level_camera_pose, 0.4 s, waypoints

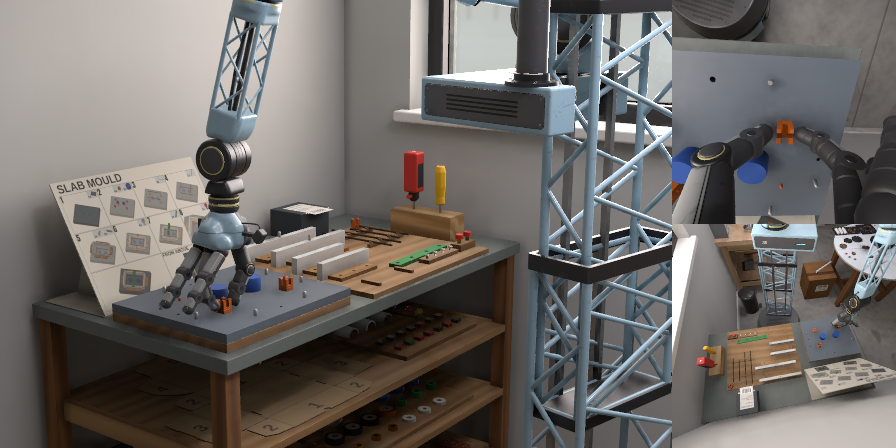R -224 614 1996, -3 100 -2, -62 -3 -79, 28, tips 0 -27 175, 30 124 157, 0 25 178, -30 124 158. Base. Camera 1543, 0 23 97, 100 1 0
R444653749497600498438497421028t500500500i500500500m500500500r500500500 B500500500

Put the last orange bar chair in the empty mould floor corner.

R448645762497600499443497418029t500500501r500501499
